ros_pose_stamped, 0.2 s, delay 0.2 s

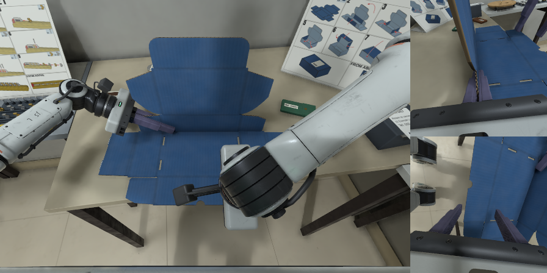R 321 -52 847, 34 1 -94, 94 3 34, 88. L 523 105 820, -1 -87 -50, -100 0 3, 3. Base. Head 0 54. Camera 142 0 1297, 59 0 -81, 0 -100 0
right_pose: {position: {x: 0.3212, y: -0.0518, z: 0.8466}, orientation: {x: 0.684, y: 0.709, z: 0.124, w: 0.120}}
right_gripper: {position: 0.0879}
left_pose: {position: {x: 0.5228, y: 0.1048, z: 0.8204}, orientation: {x: 0.617, y: -0.608, z: 0.345, w: 0.362}}
left_gripper: {position: 0.0029}
base: {forward: 0.0000, left: 0.0000, turn_left: 0.000}
head: {pan: -0.001, tilt: 0.941}

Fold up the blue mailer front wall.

right_pose: {position: {x: 0.3313, y: -0.0447, z: 0.8124}, orientation: {x: 0.696, y: 0.697, z: 0.122, w: 0.122}}
left_pose: {position: {x: 0.5237, y: 0.1063, z: 0.8154}, orientation: {x: 0.618, y: -0.608, z: 0.347, w: 0.359}}
left_gripper: {position: 0.0040}
